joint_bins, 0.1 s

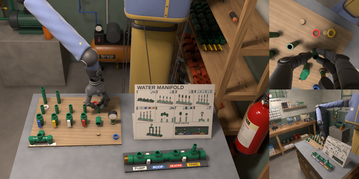R joints 87 48 -124 112 -55 -13 31, 601 -287 885, -2 5 -100, -49 87 5, 11, tips 0 -17 173, 15 16 176, -15 17 175. Torso joints 915. Base. Camera 1747 -44 2092, -73 -3 -68, -8 100 5

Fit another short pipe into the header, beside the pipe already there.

128 128 128 128 128 128 128 43 128 127 129 128 128 128 128 128 128 128 128 128 128
